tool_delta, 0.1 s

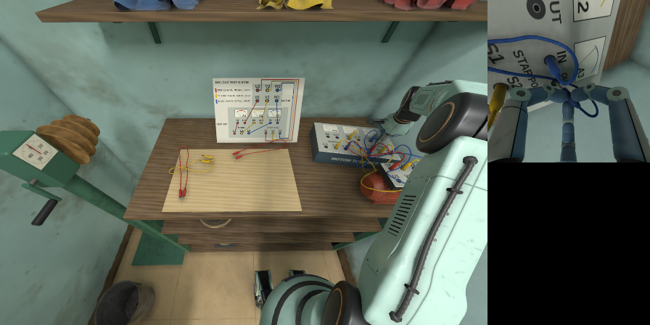R 638 511 538, 34 89 30, 64 -45 62, 9, tips 0 -12 131, 12 6 132, -11 6 133. Base. Camera 1521, 0 80 60, 100 0 0

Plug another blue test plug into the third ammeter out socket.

R500498504500500500491t500500500i489499492m512498492 B500500500
